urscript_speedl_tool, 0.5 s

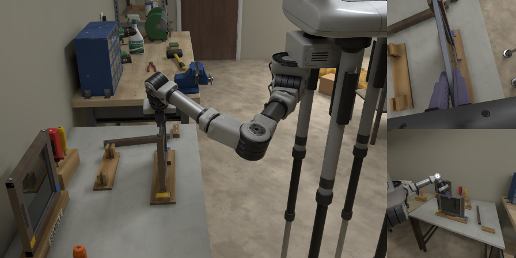R -127 619 1272, -2 86 50, 100 0 5, 8. Base. Camera 852, -1 45 89, 100 1 0

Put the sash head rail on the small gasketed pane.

speedl(in_tool([0.077, -0.016, -0.065, -0.02, -0.05, 0.12]), a=5)
rq_move(135)
set_base([0.000, 0.000, 0.000])
